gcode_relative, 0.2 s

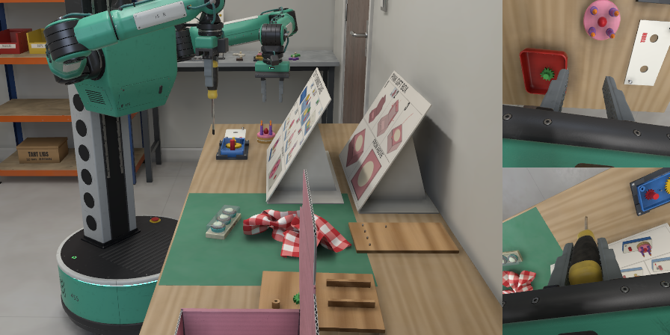R 630 -199 267, 0 -1 -100, -39 92 -1, 29. L 540 204 132, 0 1 -100, -87 -50 0, 44. Base. Camera 1686 -1381 582, -58 74 -34, 79 61 -1

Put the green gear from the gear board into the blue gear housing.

T1 G91 G1 X0.2 Y-0.4 Z-0.2 A0.0 B0.0 C0.0 S0.9
T2 G91 G1 X-15.1 Y-41.2 Z0.0 A0.2 B0.0 C-2.5 S46.1
